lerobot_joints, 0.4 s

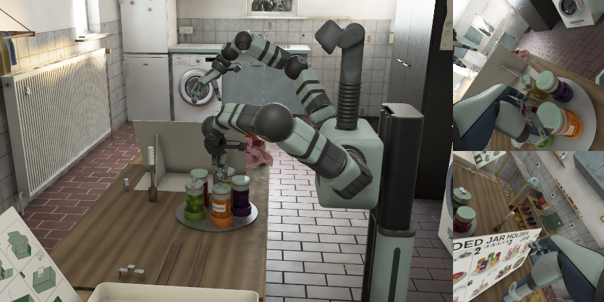R joints 153 44 48 68 71 -40 -88, 525 -351 342, 0 0 -100, 90 43 0, 81, tips 13 -10 103, 18 89 104, 3 90 105, -11 90 102. L joints 134 32 59 108 28 -36 -82, 431 26 187, 1 0 -100, -1 100 0, 41, tips 13 -3 105, 12 -75 105, 5 -38 53, -8 -36 47. Torso joints 635. Base. Camera 277 1408 720, 9 -95 -31, -100 -10 0
{"right_j1.pos": 153.3, "right_j2.pos": 44.2, "right_j3.pos": 47.8, "right_j4.pos": 68.4, "right_j5.pos": 71.3, "right_j6.pos": -40.4, "right_j7.pos": -87.8, "right_grip.pos": 100, "right_thumb_x.pos": 12.5, "right_thumb_y.pos": -10.4, "right_thumb_z.pos": 103.3, "right_index_x.pos": 17.7, "right_index_y.pos": 89.0, "right_index_z.pos": 104.3, "right_middle_x.pos": 3.3, "right_middle_y.pos": 89.6, "right_middle_z.pos": 105.3, "right_ring_x.pos": -10.5, "right_ring_y.pos": 89.9, "right_ring_z.pos": 102.2, "left_j1.pos": 134.3, "left_j2.pos": 31.5, "left_j3.pos": 59.3, "left_j4.pos": 107.9, "left_j5.pos": 28.4, "left_j6.pos": -36.2, "left_j7.pos": -82.0, "left_grip.pos": 50, "left_thumb_x.pos": 12.8, "left_thumb_y.pos": -3.3, "left_thumb_z.pos": 104.7, "left_index_x.pos": 11.8, "left_index_y.pos": -74.8, "left_index_z.pos": 105.2, "left_middle_x.pos": 5.0, "left_middle_y.pos": -38.0, "left_middle_z.pos": 52.8, "left_ring_x.pos": -8.3, "left_ring_y.pos": -36.0, "left_ring_z.pos": 46.8, "t1.pos": 635.4, "forward.pos": 0.0, "left.pos": 0.0, "turn_left.pos": 0.0}

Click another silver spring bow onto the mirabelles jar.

{"right_j1.pos": 153.2, "right_j2.pos": 44.1, "right_j3.pos": 47.8, "right_j4.pos": 68.3, "right_j5.pos": 71.3, "right_j6.pos": -40.4, "right_j7.pos": -87.8, "right_grip.pos": 100, "right_thumb_x.pos": 12.5, "right_thumb_y.pos": -10.3, "right_thumb_z.pos": 103.3, "right_index_x.pos": 17.8, "right_index_y.pos": 89.0, "right_index_z.pos": 104.3, "right_middle_x.pos": 3.3, "right_middle_y.pos": 89.6, "right_middle_z.pos": 105.3, "right_ring_x.pos": -10.6, "right_ring_y.pos": 89.9, "right_ring_z.pos": 102.2, "left_j1.pos": 133.5, "left_j2.pos": 31.1, "left_j3.pos": 59.0, "left_j4.pos": 107.3, "left_j5.pos": 28.1, "left_j6.pos": -37.0, "left_j7.pos": -82.5, "left_grip.pos": 31, "left_thumb_x.pos": 14.5, "left_thumb_y.pos": -35.7, "left_thumb_z.pos": 99.6, "left_index_x.pos": 15.1, "left_index_y.pos": -42.4, "left_index_z.pos": 99.4, "left_middle_x.pos": 5.0, "left_middle_y.pos": -38.0, "left_middle_z.pos": 52.7, "left_ring_x.pos": -8.3, "left_ring_y.pos": -36.0, "left_ring_z.pos": 46.8, "t1.pos": 635.4, "forward.pos": 0.0, "left.pos": -0.2, "turn_left.pos": 0.0}
